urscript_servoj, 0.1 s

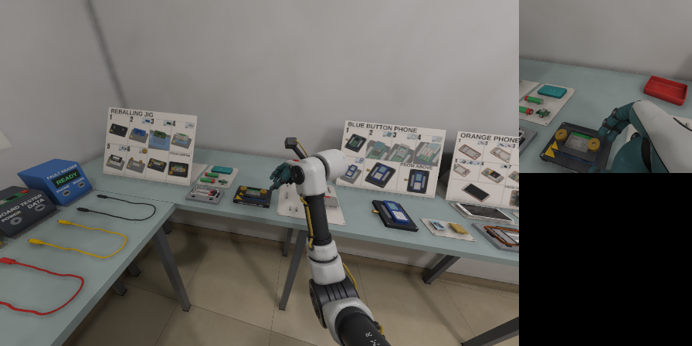R joints 50 17 113 25 -101 52, 618 -248 114, 28 53 -80, 88 -47 0, 40, tips 15 19 124, 24 74 125, 6 74 125, -10 40 66, -21 39 60. Torso joints 202. Base. Camera 170 -32 461, 80 -29 -53, -31 -95 5
servoj([0.8804, 0.2899, 1.9719, 0.4351, -1.7660, 0.9143])
rq_move(150)
set_thumb([0.015, 0.019, 0.124])
set_index([0.024, 0.074, 0.125])
set_middle([0.006, 0.074, 0.125])
set_ring([-0.010, 0.040, 0.066])
set_little([-0.021, 0.039, 0.060])
set_torso([0.202])
set_base([0.000, 0.000, 0.0000])

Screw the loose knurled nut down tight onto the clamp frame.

halt
